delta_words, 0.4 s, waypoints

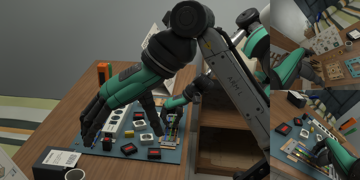R 125 721 1105, -6 100 1, -98 -6 21, 12, tips 15 33 125, 23 60 125, 6 60 126, -10 41 60, -21 39 55. L -28 313 458, -1 100 1, 100 1 1, 96, tips 15 12 123, 21 -106 124, 4 -106 125, -13 -107 122, -28 -104 102. Base. Camera 775, -1 45 89, 100 3 0

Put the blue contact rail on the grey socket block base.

R right 0 close 1t500500500i500500500m500500500r500500504l500501504 L right 0 B500487486
